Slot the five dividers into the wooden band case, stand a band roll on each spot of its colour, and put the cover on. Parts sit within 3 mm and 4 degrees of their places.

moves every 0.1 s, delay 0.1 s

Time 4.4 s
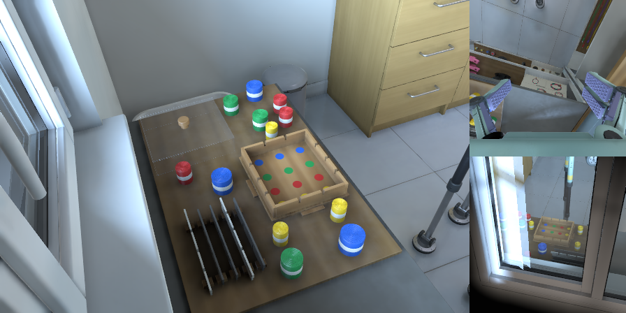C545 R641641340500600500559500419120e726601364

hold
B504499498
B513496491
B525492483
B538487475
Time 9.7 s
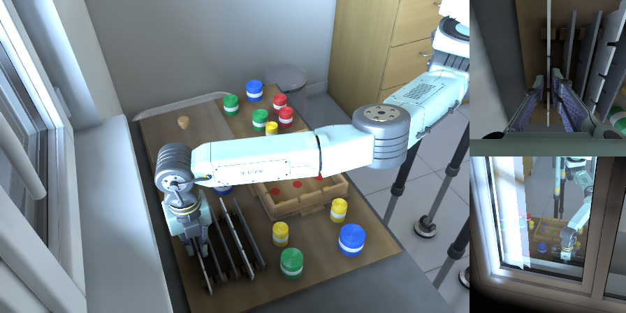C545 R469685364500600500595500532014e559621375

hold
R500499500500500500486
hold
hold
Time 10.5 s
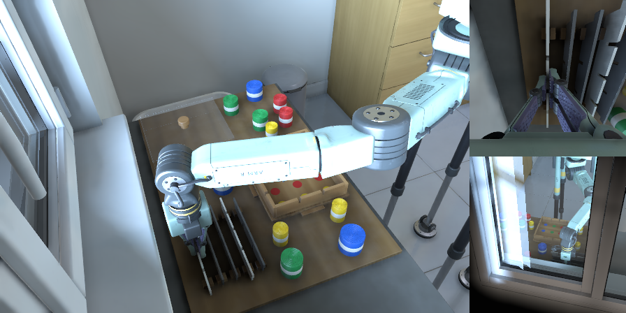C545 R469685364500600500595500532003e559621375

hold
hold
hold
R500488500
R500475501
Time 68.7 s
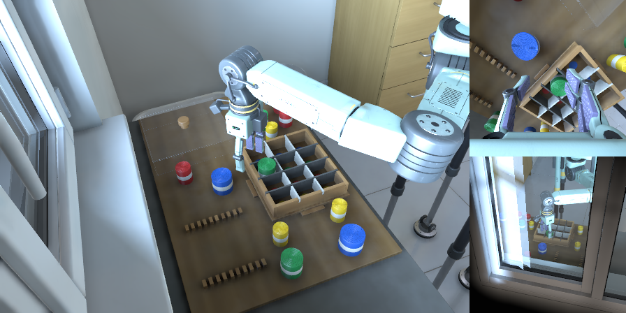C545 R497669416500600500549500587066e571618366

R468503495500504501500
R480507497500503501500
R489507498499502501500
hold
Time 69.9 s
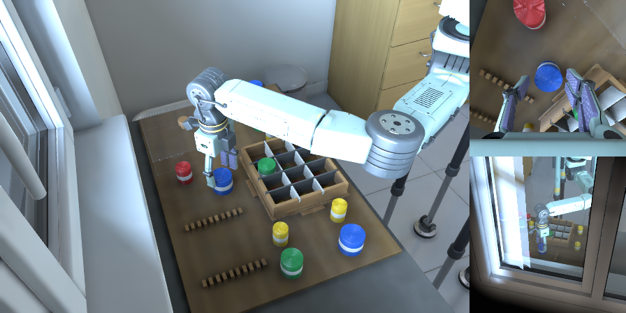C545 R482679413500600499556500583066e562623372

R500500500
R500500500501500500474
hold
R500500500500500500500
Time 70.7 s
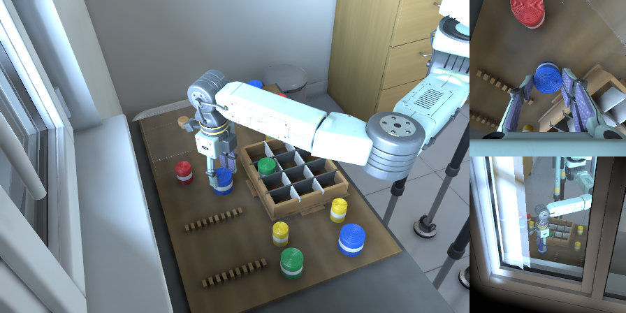C545 R483679413500600500556500583050e563624371

hold
hold
hold
R500488500
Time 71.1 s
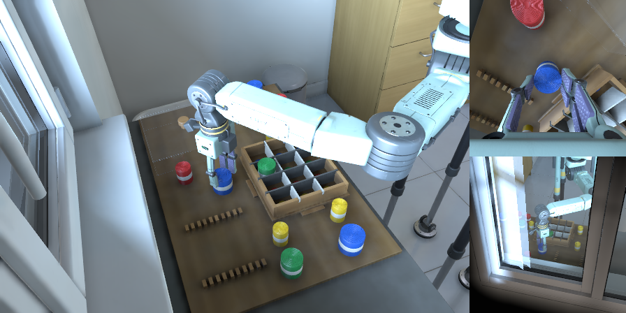C545 R483679413500600500556500583048e563624371

R500476500
R501466501500501500500
R503462503500502500500e500485503
R513468510500503500500
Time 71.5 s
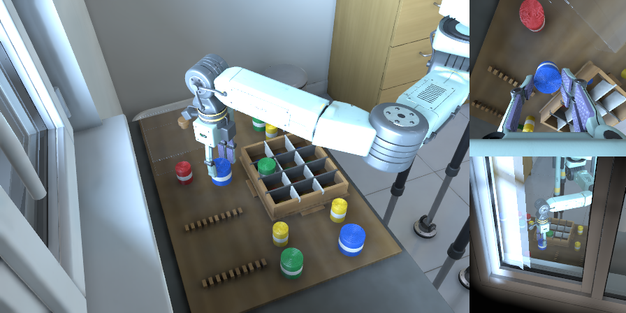C545 R483668413500600500556500583048e563619372

R524477518500504500500
R533488525500505500500
R537496528500505499500
R538500529500505499500
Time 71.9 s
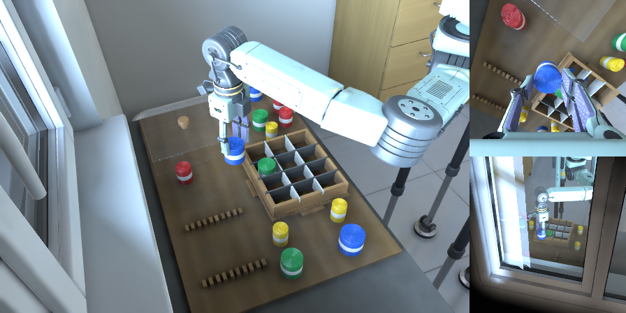C545 R494660422499600500562501579048e566614370

R535502525500504499500
R524506517501503499500
R512511509
R504509504
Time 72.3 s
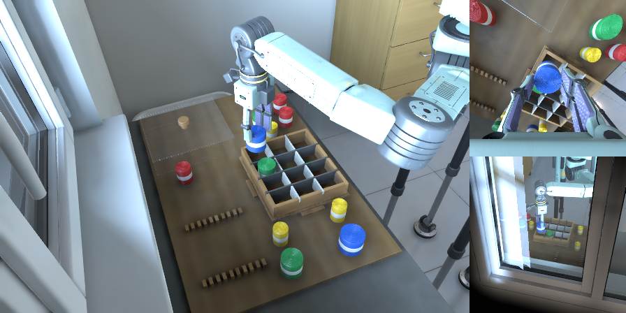C545 R506662432499600500566501575048e569614368

hold
hold
hold
R500506500
R501513500
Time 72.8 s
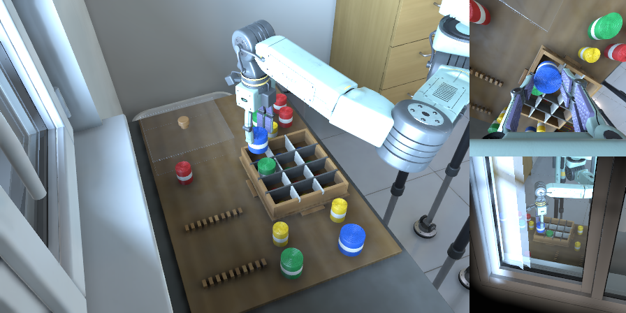C545 R507663432500600500566500575048e569615368

R501518500
R500520500
R500521500
R500519500
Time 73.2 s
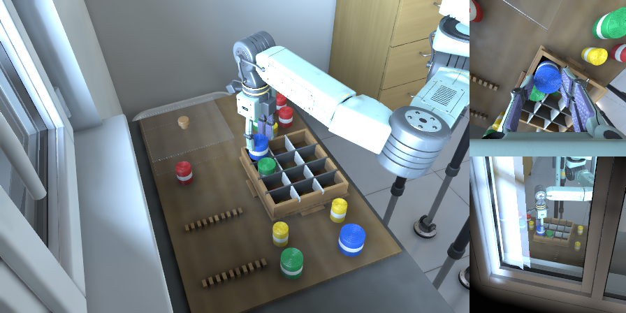C545 R507671433500600500566500575048e569618367

R500514500
R500509500
R500505500
hold
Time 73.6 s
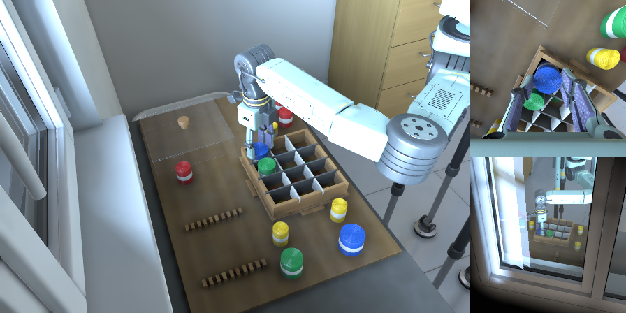C545 R507677432500600500566500575048e569622367

hold
R500501500500500500510
R500501500500500500509
hold
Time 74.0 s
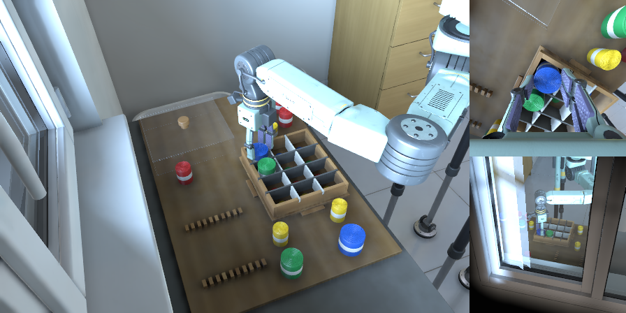C545 R507678432500600500566500575050e569622367

hold
hold
hold
R498493500
R496480499
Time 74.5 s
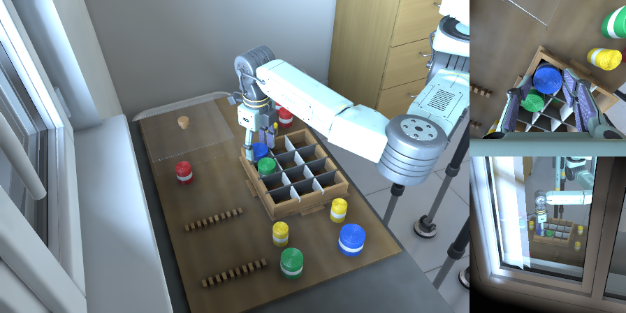C545 R507678432500600500566500575057e569622367

R485476497499502500497
R469483494499505500500
R455491492500507500500
R449497491500507500500
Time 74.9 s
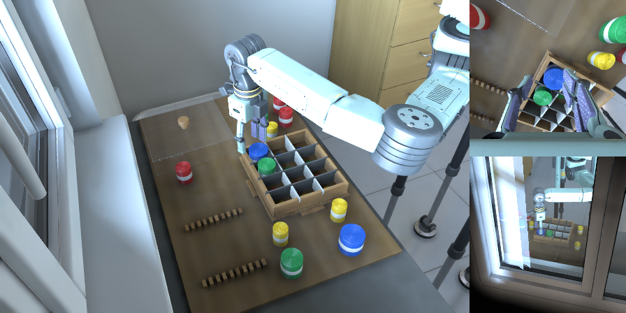C545 R500669431500600500568500573054e565618370

R447500491500508500500
R445501491500509501500
R446501490500508501500
R448501490499507501500
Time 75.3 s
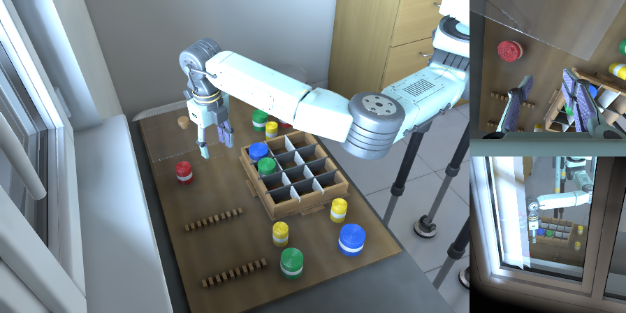C545 R477669426501600500577499564054e554618381

R458503492499507502500
R472507495499505502500
R485508497499503502500
R494505499
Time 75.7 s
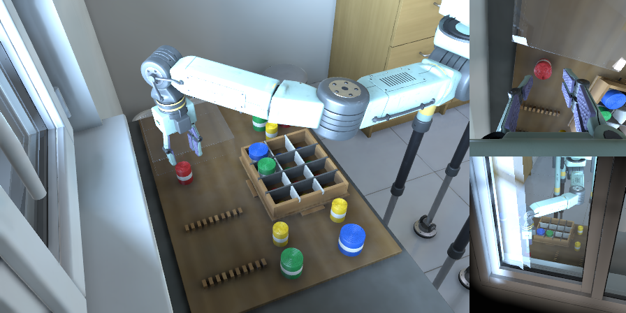C545 R459670423501600500582499557054e544620395

hold
hold
R500500500500500500500
hold
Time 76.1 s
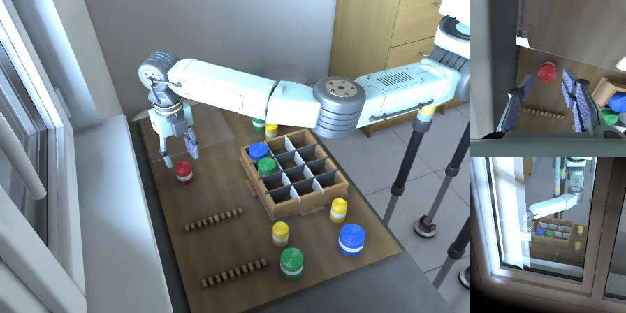C545 R458671422500600500583500556054e543620396

hold
R499509500
R499518499
R500520499
R500516500
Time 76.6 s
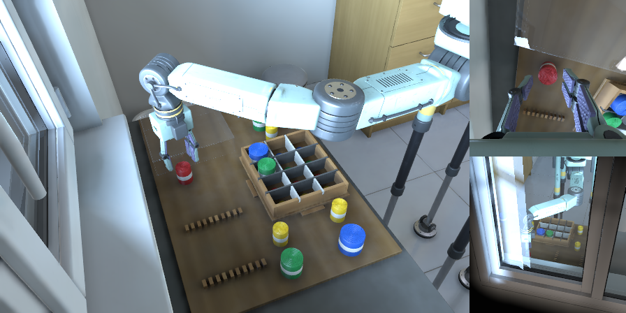C545 R457675422500600500583500555054e543622396

R500509500
hold
hold
R500500500500500500474
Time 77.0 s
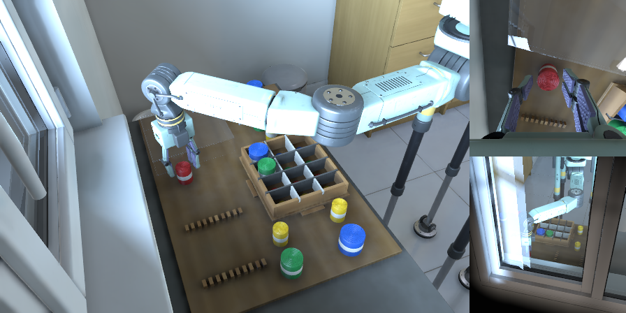C545 R457679422500600500583500555054e543624395

hold
hold
hold
hold
